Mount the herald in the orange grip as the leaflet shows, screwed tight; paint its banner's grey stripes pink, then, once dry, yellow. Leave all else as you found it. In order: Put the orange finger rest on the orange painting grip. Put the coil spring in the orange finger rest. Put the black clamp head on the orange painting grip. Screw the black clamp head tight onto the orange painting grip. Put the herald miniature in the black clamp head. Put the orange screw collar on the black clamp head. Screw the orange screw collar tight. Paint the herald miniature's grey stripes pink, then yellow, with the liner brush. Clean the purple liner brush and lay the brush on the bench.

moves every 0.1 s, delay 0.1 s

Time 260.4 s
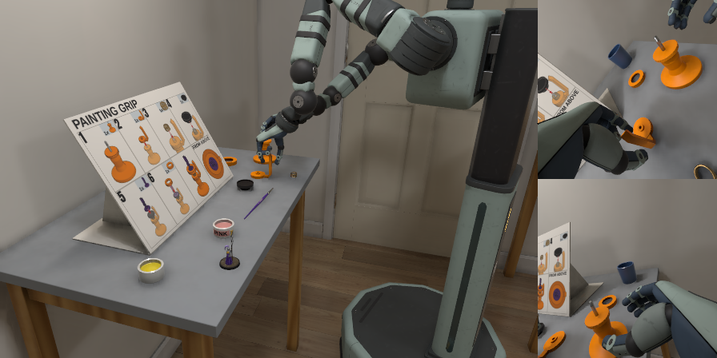C523 R503594566468542415407500536048t513509605i518570606m503570605r490570602e596536619 L500599517500600500595500470017t512481604i513440605m505463562r491466555e536487529

hold
hold
hold
Lt500497500i500503500
Lt500495500i500504500
Li500504500
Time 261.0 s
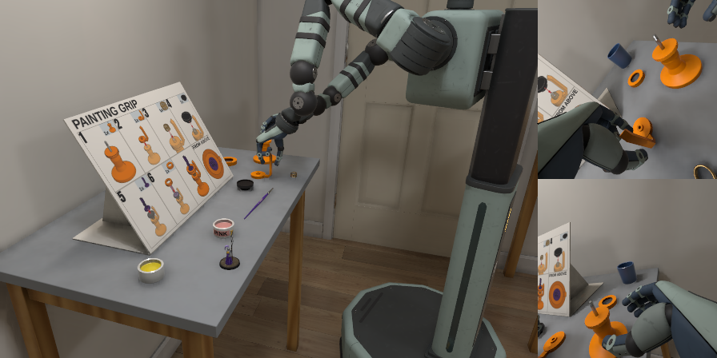C523 R503594566468542415407500536048t513509605i518570606m503570605r490570602e596536619 L500600517500600500595500470016t512480604i513441605m505463562r491466555e536488530

Lt500496500i500505500
Lt500496500i500505500
Lt500496500i500505500
Lt500496500i500505500
Lt500496500i500505500
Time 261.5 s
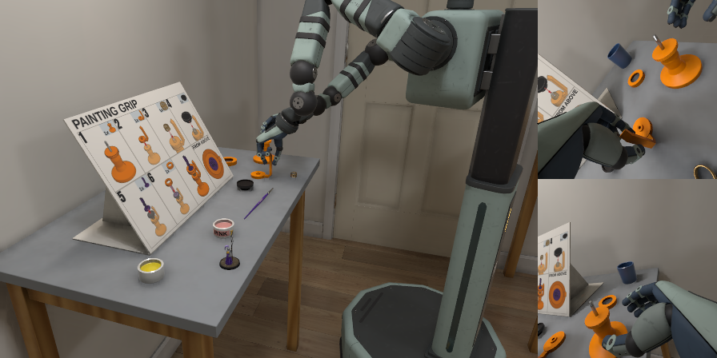C523 R503594566468542415407500536048t513509605i518570606m503570605r490570602e596536619 L500600517500600500595500470006t513474604i513448605m505463562r491466555e536488530

Lt500496500i501505500
Lt500496500i501505500
Lt500496500i501505500
hold
Lt500496499i500505498
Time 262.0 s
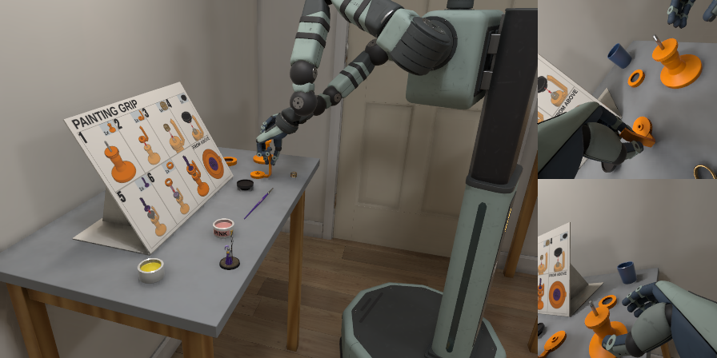C523 R503594566468542415407500536048t513509605i518570606m503570605r490570602e596536619 L500599517500600500595500470000t513470605i514454606m505463562r491466555e536488530

Lt501492497i501508496m500500497r500500498
Lt501490496i501510496
Lt501488496i502510496r500500497
Lm500500497
Lt501490497i502511496r500500498
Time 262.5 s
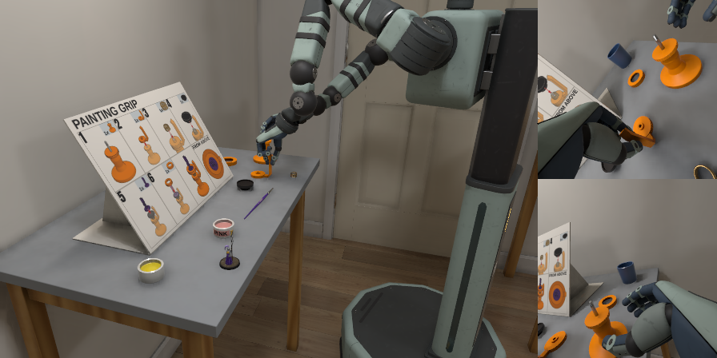C523 R503594566468542415407500536048t513509605i518570606m503570605r490570602e596536619 L500600517500600500595500470000t512469604i514455605m505463559r491466553e536488530

Lm500500497r500500498
hold
Lm500500498r500500498
L501494500
L501484500m500500498r500499498
L501472501500499500500
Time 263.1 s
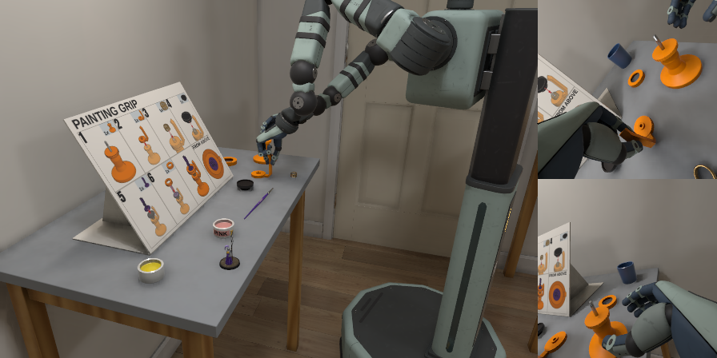C523 R503594566468542415407501536048t513509605i518570606m503570605r490570602e596536619 L500599517500600500595500470000t512469604i514455605m505463556r491466550e536487529

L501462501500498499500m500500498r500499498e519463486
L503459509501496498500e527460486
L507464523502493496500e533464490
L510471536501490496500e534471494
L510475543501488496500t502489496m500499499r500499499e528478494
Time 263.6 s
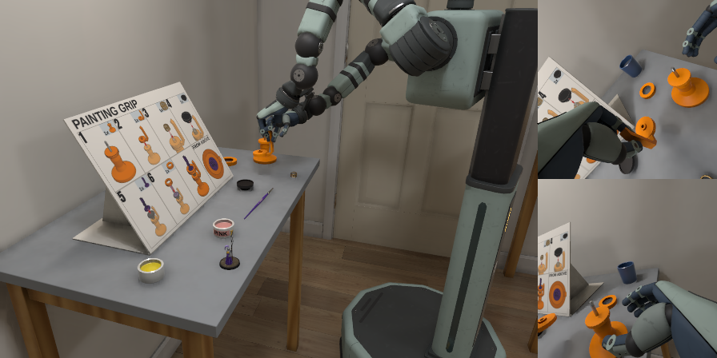C523 R503594566468542415407500536048t513509605i518570606m503570605r490570602e596536619 L501582522503600501597497476000t512469604i514455606m505463553r491465548e548470524

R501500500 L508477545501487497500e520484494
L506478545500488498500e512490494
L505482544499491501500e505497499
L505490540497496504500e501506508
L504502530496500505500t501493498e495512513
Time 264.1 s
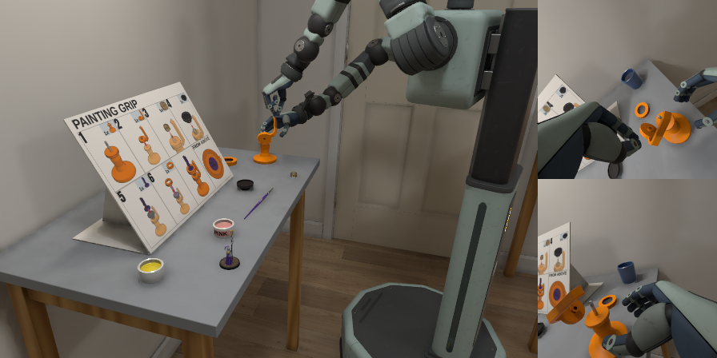C523 R503594566468542415407500536048t513509605i518570606m503570605r490570602e596536619 L504570545506600503600494496000t513466603i514458605m505462553r491464547e558462521

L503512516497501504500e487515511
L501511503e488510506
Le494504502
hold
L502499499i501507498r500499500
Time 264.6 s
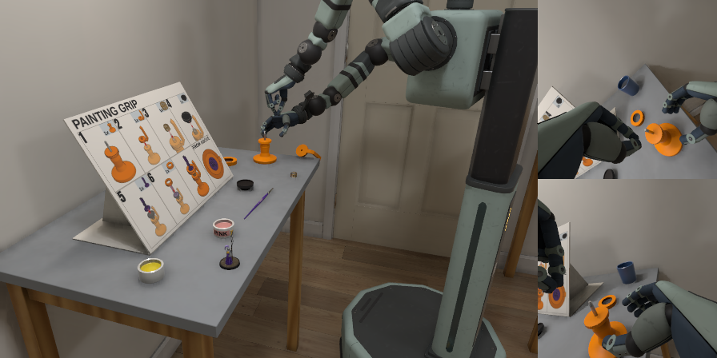C523 R503594566468542415407501536048t513509605i518570606m503570605r490570602e596536619 L505573553501600499600499496000t512466604i514458605m505462553r491464547e555466525

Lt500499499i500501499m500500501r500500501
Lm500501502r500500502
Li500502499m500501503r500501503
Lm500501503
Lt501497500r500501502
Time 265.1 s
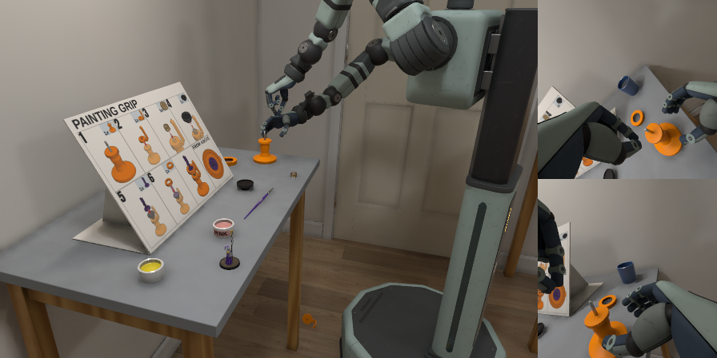C523 R503594566468542415407500536048t513509605i518570606m503570605r490570602e596536619 L505573553501600499600499496000t512467603i514457605m505463554r491464548e555466525

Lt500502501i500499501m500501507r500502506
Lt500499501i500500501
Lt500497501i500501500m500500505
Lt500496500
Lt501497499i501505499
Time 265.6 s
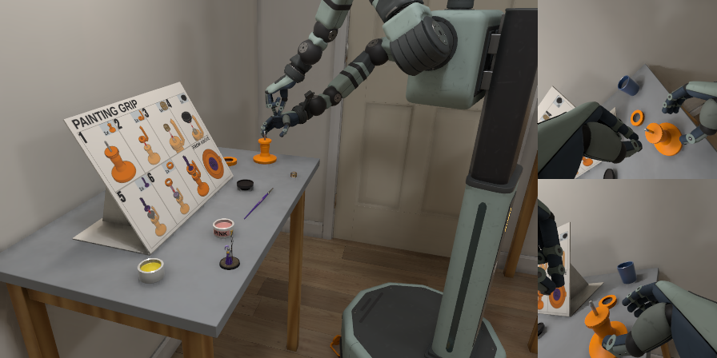C523 R503594566468542415407500536048t513509605i518570606m503570605r490570602e596536619 L505573553501600499600499496000t512467605i514456606m505464562r491467555e555466525

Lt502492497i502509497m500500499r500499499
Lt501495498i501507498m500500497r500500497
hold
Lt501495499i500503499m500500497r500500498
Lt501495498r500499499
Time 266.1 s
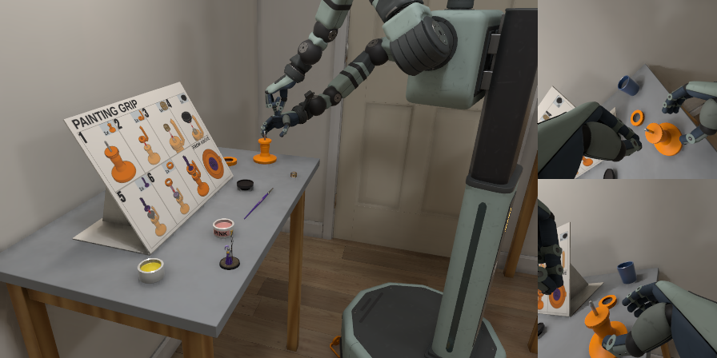C523 R503594566468542415407500536048t513509605i518570606m503570605r490570602e596536619 L505573553501600499600499496000t512467605i514458605m505464559r491466553e555466525

Lr500499499 B497498496
Lm500500499 B488492483
L502499499r500500499 B475485466
B463478449
Lt501496499 B455473438
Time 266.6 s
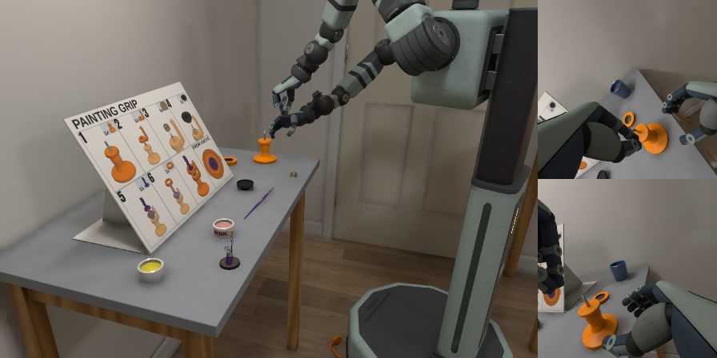C523 R513595573463543417409501541048t513509605i518570606m503570605r490570602e606536620 L514574560501600499599498490000t512467604i514458605m505463558r491466551e561466528

B451471433
Li501503499 B452472434
B457475441
Lt501496498 B467480454
Li500502499 B479487471
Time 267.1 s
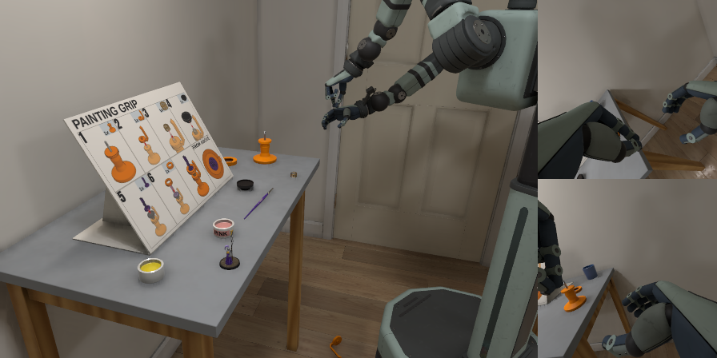C523 R558594593445542428421500561048t513509605i518570606m503570605r490570602e657536618 L556573580500600499595500468000t512467605i515459605m505464558r491466551e593466539

Lt500496498 B492495488
hold
hold
hold
hold
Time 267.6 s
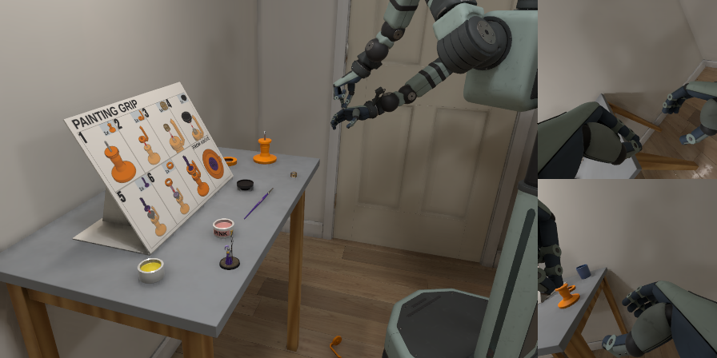C523 R563595596443542430423501564048t513509605i518570606m503570605r490570602e669537616 L561574583501600499594499465000t512468604i515460605m505464558r491466551e600466541

hold
Lt501496499i501500500
hold
hold
hold
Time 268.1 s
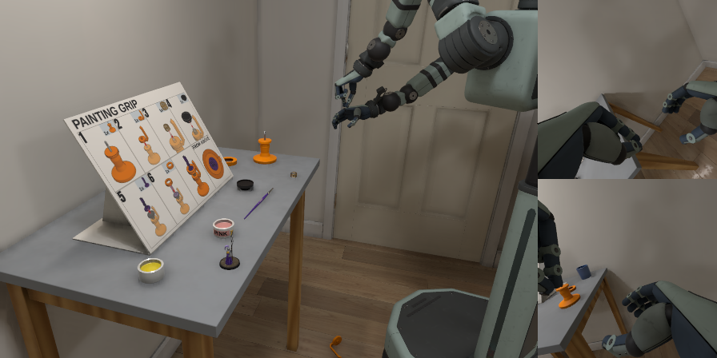C523 R564594596443542430423500564048t513509605i518570606m503570605r490570602e669536616 L562573582500600499594499465000t512468604i516460605m505464558r491466551e600466540

hold
hold
L501500499
R500502500 L500502499t500496498
R500506500e499507499 L500506499e499508501
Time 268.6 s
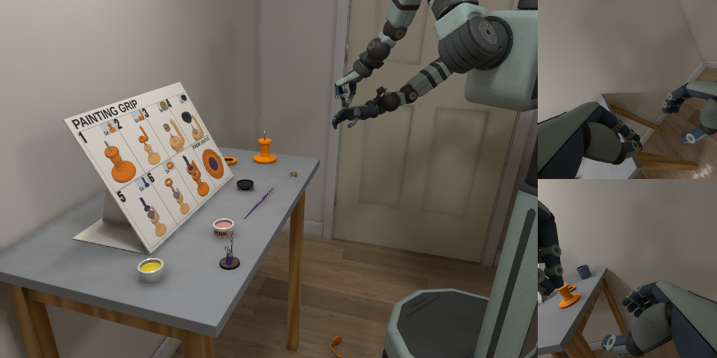C523 R564594596443542430423500564048t513509605i518570606m503570605r490570602e669536616 L562573582500600499594499465000t512468604i516460605m505464558r491466551e600466540

R501510499e500511500 L500509499e500512500
R501512499e500515500 L501512499e500515500
R501514499e500517500 L501514499i500499500e499517501
R501518499e499520499 L501519499e499521501
R501522499e499523499 L501522499e499524502
